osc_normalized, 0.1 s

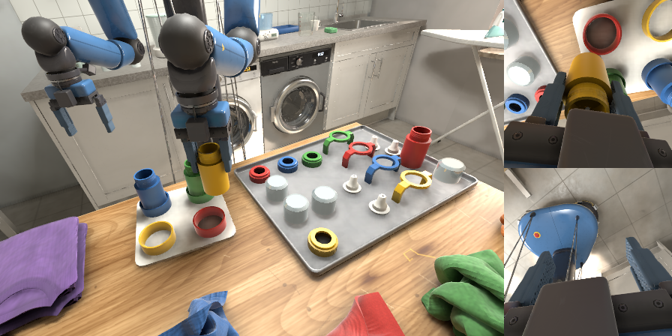R 289 -250 146, 0 0 -100, 0 -100 0, 94. L 510 93 140, 0 1 -100, -13 -99 -1, 55. Base. Camera 928 167 423, -81 1 -58, 7 100 -7

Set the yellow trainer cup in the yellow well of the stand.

[0.000, 0.000, 0.000, 0.000, 0.000, 0.000, -1.00, 0.074, -0.127, -0.005, 0.000, 0.000, 0.000, 0.04, 0.000, 0.000, 0.000]
